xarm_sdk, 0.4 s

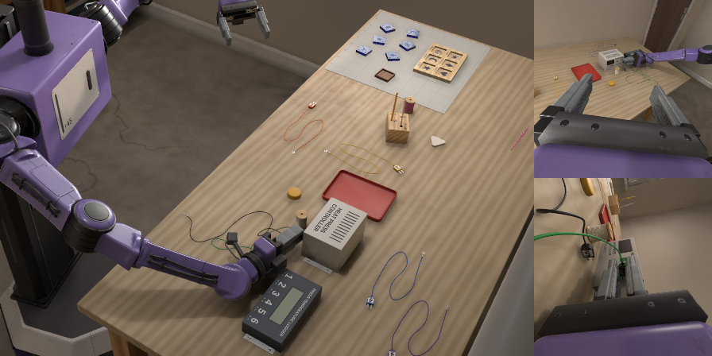R 727 -95 56, 48 88 0, 0 0 100, 15. L 467 315 311, 56 -78 -29, -82 -57 -3, 94. Base. Camera 928 -1169 1275, -18 70 -69, 96 29 4
right.set_servo_cartesian([726.6, -94.6, 56.2, 89.8, -0.1, 151.6])
right.set_gripper_position(134)
left.set_servo_cartesian([466.7, 315.3, 310.5, -173.6, -72.8, -61.1])
left.set_gripper_position(850)
base.move(0.0, 0.0, 0.0)

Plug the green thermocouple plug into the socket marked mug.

right.set_servo_cartesian([726.5, -95.5, 56.0, 89.9, -0.1, 151.7])
right.set_gripper_position(288)
left.set_servo_cartesian([466.6, 315.3, 310.6, -173.5, -72.8, -61.1])
base.move(-0.2, 0.0, 0.0)
